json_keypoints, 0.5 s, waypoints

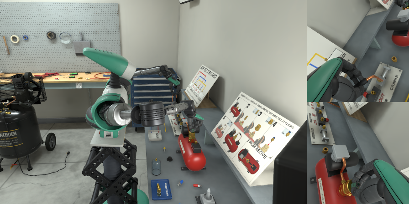R 485 -91 225, -1 -1 -100, 73 68 -2, 6, tips 16 36 124, 24 58 125, 5 56 126, -10 43 56, -22 42 50. L 443 350 302, 1 0 -100, -87 50 -1, 8, tips 15 -35 124, 24 -58 125, 6 -58 125, -10 -43 56, -22 -42 51. Base. Camera 184 -1119 818, 6 93 -37, 100 -6 0
{"right": {"points": [485.9, -89.4, 344.5, 475.2, -100.2, 224.8, 494.3, -82.3, 224.3], "thumb": [15.8, 36.0, 124.0], "index": [24.5, 58.2, 124.9], "middle": [5.4, 56.2, 125.6], "ring": [-10.0, 43.3, 55.8], "little": [-21.7, 41.8, 50.5]}, "left": {"points": [442.3, 350.0, 421.8, 431.0, 357.4, 301.8, 455.4, 343.3, 301.9], "thumb": [15.1, -34.5, 123.6], "index": [23.6, -57.8, 125.0], "middle": [5.7, -57.7, 125.0], "ring": [-10.1, -43.1, 55.8], "little": [-22.2, -42.2, 50.6]}, "base": [0.0, 0.0, 0.000]}

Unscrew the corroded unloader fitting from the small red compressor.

{"right": {"points": [485.4, -89.2, 346.2, 477.5, -96.5, 226.3, 491.1, -81.9, 226.1], "thumb": [17.2, 51.7, 117.8], "index": [21.9, 50.0, 122.2], "middle": [5.0, 47.7, 121.0], "ring": [-10.1, 43.6, 55.6], "little": [-21.3, 41.8, 50.5]}, "left": {"points": [441.9, 350.5, 422.0, 434.3, 355.9, 301.9, 451.6, 345.9, 302.0], "thumb": [16.0, -47.2, 119.6], "index": [22.6, -51.9, 123.0], "middle": [5.4, -52.5, 122.9], "ring": [-10.2, -43.2, 55.7], "little": [-21.8, -42.3, 50.7]}, "base": [-0.2, 0.0, 0.000]}
